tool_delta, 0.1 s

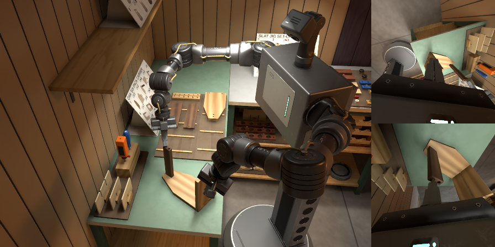R -126 1027 1077, 3 93 -38, 99 2 14, 0. L 49 956 738, -26 95 16, -80 -31 52, 0. Base. Camera 1264, -2 65 76, 100 3 0

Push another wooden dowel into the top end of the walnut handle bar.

R502500503498501500501 L503503502500500500505 B500500500
